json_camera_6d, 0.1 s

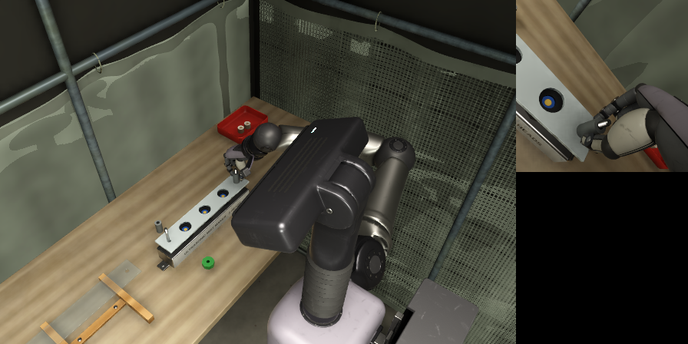R -60 7 1238, 0 71 71, -78 -44 44, 10, tips 13 24 105, 13 54 105, 6 38 53, -8 36 47. Base. Camera 977, -1 -71 -71
{"arm": {"position": [-0.060, 0.007, 1.238], "rotation": [-0.621, 0.556, -0.553, -0.784, -0.437, 0.441], "gripper": 0.010, "thumb": [0.013, 0.024, 0.105], "index": [0.013, 0.054, 0.105], "middle": [0.006, 0.038, 0.053], "ring": [-0.008, 0.036, 0.047]}, "base": [0.000, 0.000, 0.000]}

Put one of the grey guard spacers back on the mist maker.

{"arm": {"position": [-0.060, 0.007, 1.237], "rotation": [-0.621, 0.556, -0.553, -0.784, -0.437, 0.441], "gripper": 0.017, "thumb": [0.013, 0.018, 0.105], "index": [0.013, 0.060, 0.105], "middle": [0.006, 0.037, 0.057], "ring": [-0.008, 0.034, 0.051]}, "base": [0.000, 0.000, 0.000]}
